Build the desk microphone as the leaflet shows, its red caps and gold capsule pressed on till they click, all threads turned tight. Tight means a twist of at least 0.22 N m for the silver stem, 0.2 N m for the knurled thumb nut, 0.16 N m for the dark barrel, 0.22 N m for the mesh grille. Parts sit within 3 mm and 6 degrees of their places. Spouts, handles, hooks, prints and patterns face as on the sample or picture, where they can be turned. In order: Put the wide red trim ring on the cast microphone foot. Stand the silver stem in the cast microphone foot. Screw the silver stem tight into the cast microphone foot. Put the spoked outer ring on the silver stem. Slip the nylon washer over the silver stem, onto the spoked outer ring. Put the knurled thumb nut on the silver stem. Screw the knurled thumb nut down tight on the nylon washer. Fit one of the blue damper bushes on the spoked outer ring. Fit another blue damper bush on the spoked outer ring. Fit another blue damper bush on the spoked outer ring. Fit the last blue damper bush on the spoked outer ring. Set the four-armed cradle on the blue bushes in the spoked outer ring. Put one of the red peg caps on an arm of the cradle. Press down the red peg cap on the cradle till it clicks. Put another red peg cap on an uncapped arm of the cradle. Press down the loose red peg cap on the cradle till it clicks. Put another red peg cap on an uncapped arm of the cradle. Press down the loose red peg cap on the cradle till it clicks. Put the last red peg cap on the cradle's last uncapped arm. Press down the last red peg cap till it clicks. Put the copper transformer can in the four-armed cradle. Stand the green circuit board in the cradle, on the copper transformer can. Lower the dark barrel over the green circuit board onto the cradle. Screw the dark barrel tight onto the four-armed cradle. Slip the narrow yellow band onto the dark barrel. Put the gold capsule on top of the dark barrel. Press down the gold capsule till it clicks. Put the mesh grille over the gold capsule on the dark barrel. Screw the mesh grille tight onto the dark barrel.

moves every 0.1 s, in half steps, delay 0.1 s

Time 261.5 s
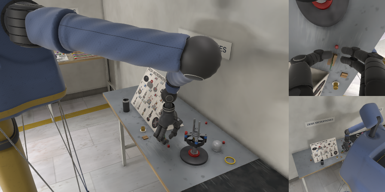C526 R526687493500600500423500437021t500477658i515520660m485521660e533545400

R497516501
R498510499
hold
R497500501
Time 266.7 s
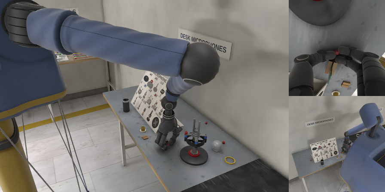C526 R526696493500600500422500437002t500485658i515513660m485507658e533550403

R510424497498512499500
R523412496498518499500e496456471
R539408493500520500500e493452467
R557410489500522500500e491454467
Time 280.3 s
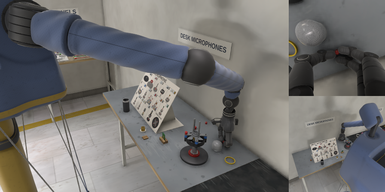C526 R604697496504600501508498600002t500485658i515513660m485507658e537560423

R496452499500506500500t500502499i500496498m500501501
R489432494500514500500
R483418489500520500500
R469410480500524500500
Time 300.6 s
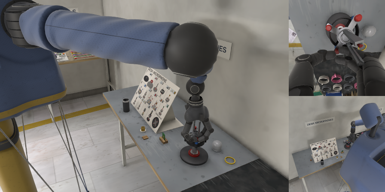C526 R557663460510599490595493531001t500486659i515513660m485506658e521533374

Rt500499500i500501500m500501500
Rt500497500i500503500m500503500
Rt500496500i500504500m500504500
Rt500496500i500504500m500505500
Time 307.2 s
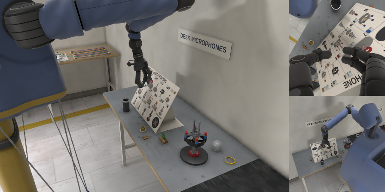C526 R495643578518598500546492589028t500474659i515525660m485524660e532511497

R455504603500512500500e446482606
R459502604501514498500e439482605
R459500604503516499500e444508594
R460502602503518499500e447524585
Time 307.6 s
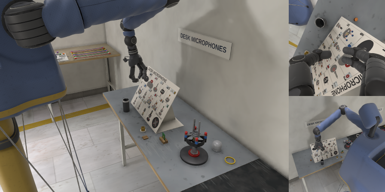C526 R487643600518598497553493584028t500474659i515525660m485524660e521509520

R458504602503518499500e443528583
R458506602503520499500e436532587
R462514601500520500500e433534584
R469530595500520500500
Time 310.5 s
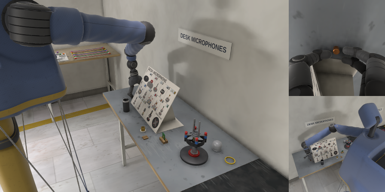C526 R485695633515598491584492554028t500474659i515525660m485524660e495558549

hold
hold
Rt500507500i500495500m500495500
Rt500509500
Rt500503500i500495500m500495500
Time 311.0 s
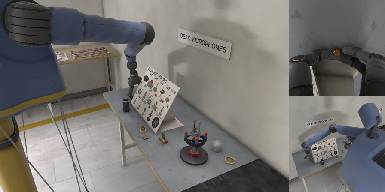C526 R484696633515598491583492554026t500476659i515524660m485523660e495559549

Rt500502500i500495500m500495500
Rt500502500i500495500m500495500
hold
Rt500500499i500499500m500500499
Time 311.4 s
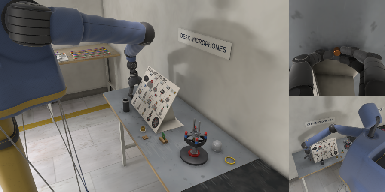C526 R484696633515598491583492554014t500481659i515518660m485517660e495559549

Rt500501498i500498498m500499499
Rt500504496i500496497m500497498
Rt500504497
Rt500505498i500495498m500496499
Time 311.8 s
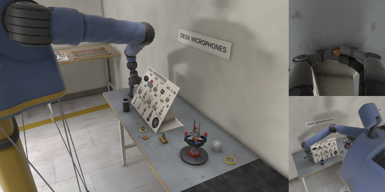C526 R485696633515598491583492554012t500482658i515517660m485515659e495559549

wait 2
Rt500505498i500494498m500499500
Ri500493498m500499500
R498494499
R498486499
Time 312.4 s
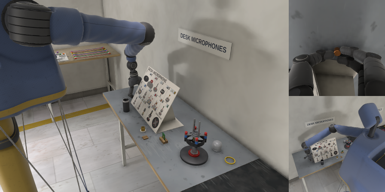C526 R484696633515598491583492554008t500483658i515517660m485511658e495559549

R497470501t500504498i500494498
R497452503t500503499i500495498m500501501
R492434510t500502499m500502501
R483420522500498500500t500501499i500496498e497454514
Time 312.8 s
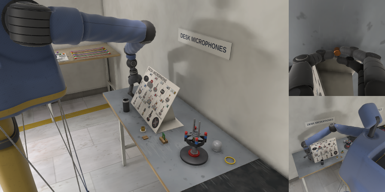C526 R484691633516598491583492555008t500483658i515517660m485511658e496556549

R472412530500492500500i500496499m500502501e486446527
R466406539500486500500t500501500i500497499e481442529
R464400529498482499500i500496499e487440519
R467398509498478499500t500502499e500436504
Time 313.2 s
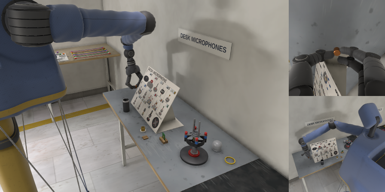C526 R480673639516598493580491559010t500482659i515516660m485513659e496544552

R478396485500478500500e516412491
R489402460499478502500
R503420435497480501500e533392463
R518444413497482501500t500502499e540394449
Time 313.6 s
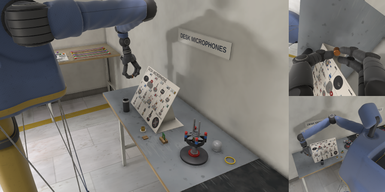C526 R475655639517598495571491569010t500482659i515516661m485513659e499527549

R528464402497482501500e553424432
R535482396499484502500e564464419
R539490395499486502500e563480417
R539494395497488501500e559484415
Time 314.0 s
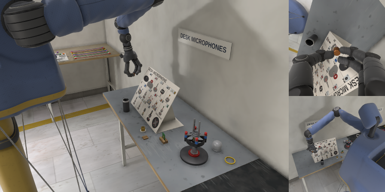C526 R480644618518598498560491580010t500482659i515516661m485513659e510510536

R538492397497490501500e556484414
R536492398497490501500e552486413
R536492398497492501500e548488411
R536492398498494499500e544490410
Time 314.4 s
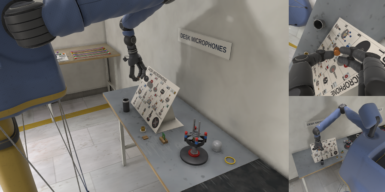C526 R488643596518598499553491585010t500482659i515516661m485513659e522505517

R536492398500496500500e549506397
R536492398e546512393
R536494398497500501500e539504395
R537492401e532498397
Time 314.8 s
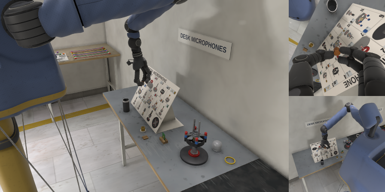C526 R497642575518598500550491586010t500482659i515516661m485513659e532505496

R535490400498502499500e526492396
R535490400498504499500e522492395
R535492400498506499500e520494390
R536492398497508501500e517500387
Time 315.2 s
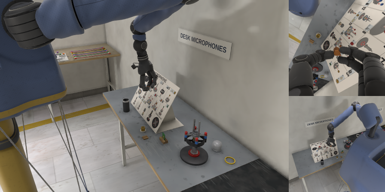C526 R505640553518598499551491586010t500482659i515516661m485513659e537503474

R536492398498508499500e512500381
R537490401498508499500e507498379
R537492401498508499500e501502383
R542488405498510499500e496502379
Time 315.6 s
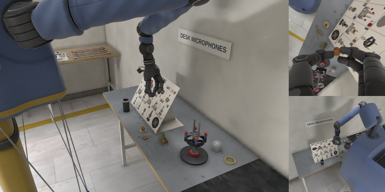C526 R513639531518598498555492583010t500482659i515516661m485513659e539502450

R546488406498510499500e490504377
R551488408500510500500e484504372
R556486412500510500500e479504379
R560486413498512499500e476508387
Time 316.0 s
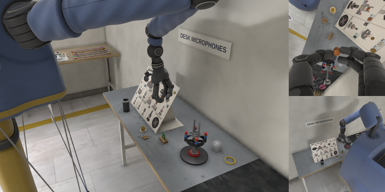C526 R523637511517598497561492579010t500482659i515516661m485513659e537502424

R566482420498512499500e472510391
R569482423498512499500e471512402
R571482424498512499500e468508407
R573482425498512499500e469510418
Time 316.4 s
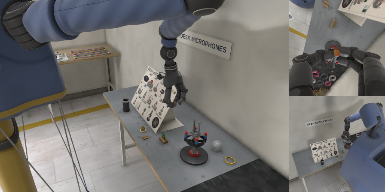C526 R536635496516599496566492574010t500482659i515516661m485513659e532503401

R570482428499510497500e468510424
R564486432499506497500
R553500443499504497500
R539520459
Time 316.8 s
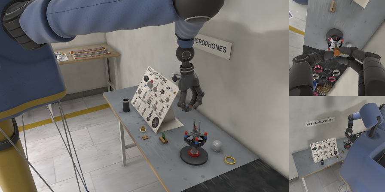C526 R553632478516599494572492569010t500482659i515516661m485513659e525505385

R522532476
R510534491
R501526498e503526499
R496518499e500528494
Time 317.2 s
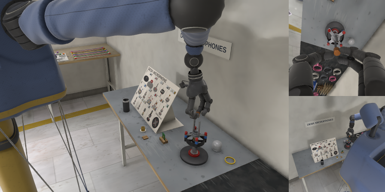C526 R559638471516598494573492568010t500482659i515516661m485513659e524509381

R496510499e499524491
hold
R496500500
hold
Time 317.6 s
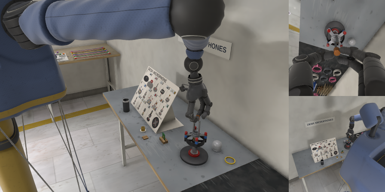C526 R559641471517598493573492568010t500482659i515516661m485513659e524513381

hold
hold
R497496501
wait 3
R497498503
R496500505
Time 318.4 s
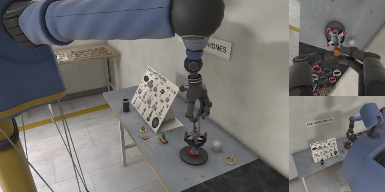C526 R559641471517598494573492568010t500482659i515516661m485513659e524513381

R496504505
R495506502
R496508500
R497508501
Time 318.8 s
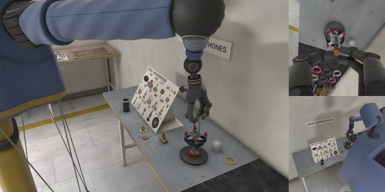C526 R559643472517598493573492568010t500482659i515516661m485513659e525514382

R497508501
R497508501
R496508500
R495508502
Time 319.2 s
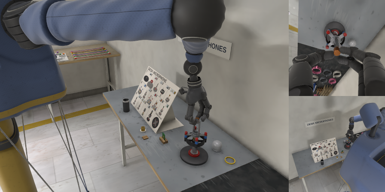C526 R559645472517598493573492568010t500482659i515516661m485513659e525515382

R497508503
R497508501
R498508499
R496508499
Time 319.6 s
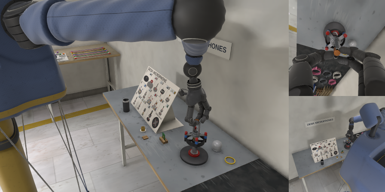C526 R559647472517598493573492568010t500482659i515516661m485513659e525516383

R496508500
R497508501
R497508501e500520496
R497508501e498526493
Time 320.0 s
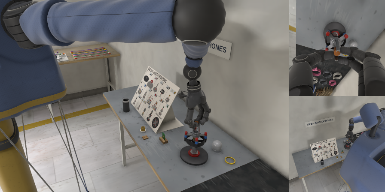C526 R559650472517598493573492568010t500482659i515516661m485513659e526517383

R497508501e497522490
R497508501
R496508500
R496508500
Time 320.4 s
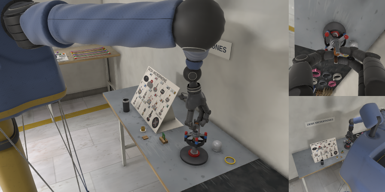C526 R559652472517598493573492568010t500482659i515516661m485513659e526521383

R497508501
R497508501
R497508501
R496508500
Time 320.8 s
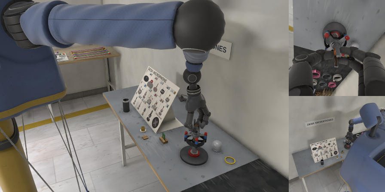C526 R559655472517598493573492568010t500482659i515516661m485513659e526522383

R496508500
R497508501
R498508499
R498508499
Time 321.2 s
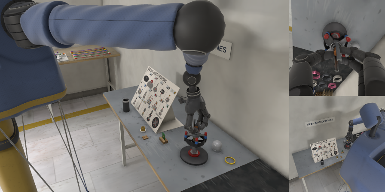C526 R559657472517598493573492568010t500482659i515516661m485513659e527523384

R497508501
R497508501
R496508500
R496506500
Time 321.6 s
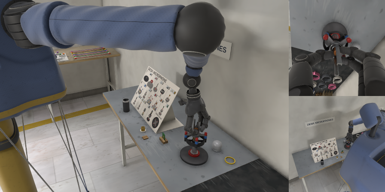C526 R559660472517598493573492568010t500482659i515516661m485513659e527524385

R497496501
Rt500503499i500496498m500499500
hold
hold
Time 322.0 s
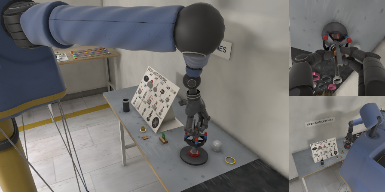C526 R559660472517598493573492568010t500482659i515516660m485513659e527524385

hold
hold
Rt500503499
Rt500501500i500498499
Rt500499500i500501500
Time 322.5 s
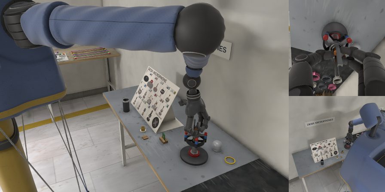C526 R559660472517598493573492568010t500482659i515516660m485512659e527524385

Rt500498500i500502500m500502500
R496498500t500497500i500503500m500504500
Rt500496500i500504500m500505500
Rt500496500
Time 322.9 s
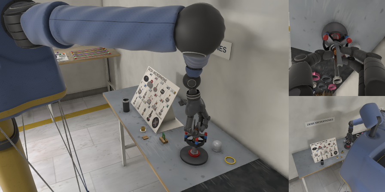C526 R559660472517598493573492568014t500480658i515518660m485514659e527524385

Rt500496500
R497496501t500499500m500503500
R497490501t500501500m500503500
R497480501
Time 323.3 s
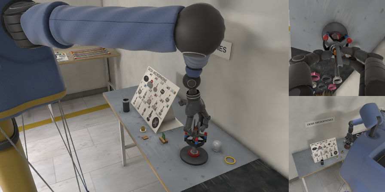C526 R559660472517598493573492568021t500476658i515521661m485518659e527524385

R497466501
R497452501t500501500
R497436501500496500500
R496426500500488500500t500502500i500498499m500499500e484476473
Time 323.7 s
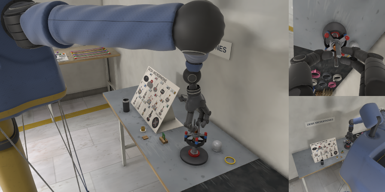C526 R559653472517598494573492568020t500478658i515521661m485520659e526522383

R486428508501464503500m500500501e480476467
R473438520502434505500t500501500e480484469
R458468531502416505500t500501500e484498475
R449502541502412505500m500499500e495506492
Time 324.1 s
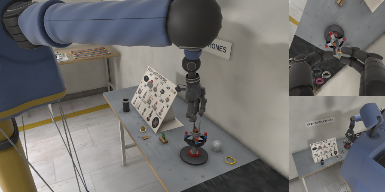C526 R556639475516599501546492589018t500479658i515519660m485520660e522518376

R444526547502410505500e503512503
R444534547500410506500t500503498i500497499m500497498e511512517
R445534546500410506500t500501500i500499500m500499500e514510525
R445534546500412506500t500501500m500499500e517508528
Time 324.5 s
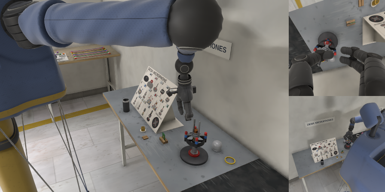C526 R545645485509599509483493598015t500481658i515518659m485518659e523518378

R445532546500412506500t500499501m500500501e522506538
R445534546500410504500t500501500i500499500m500499500e527504555
R445538546499410504500t500500501
R449540545497410503500
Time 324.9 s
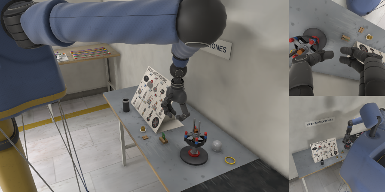C526 R533653494499599510427492568014t500481658i515518660m485518660e528519388

R453546540497410503500
R459554536497412503500e531512588
R466560528495416502500e527532576
R475560521496422500500e518570549
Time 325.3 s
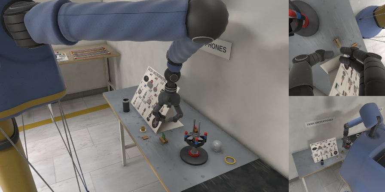C526 R524664502492600504401492510014t500481659i515517659m485517660e535521405

R483554511498432499500
R490546505498442499500
R494534504498460499500
R494528504499478497500
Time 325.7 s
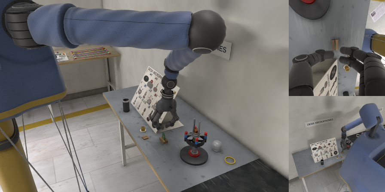C526 R522676504492600497407491464014t500481659i515517659m485517660e538531416

R496518500501490498500
R496512499
R498504499
R497502501
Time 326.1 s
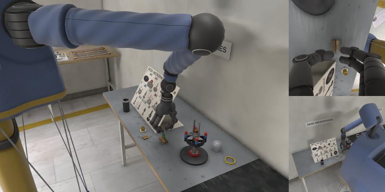C526 R521680505492600496410492458014t500481659i515517659m485517660e539534419

hold
hold
hold
R498504499
R499512497
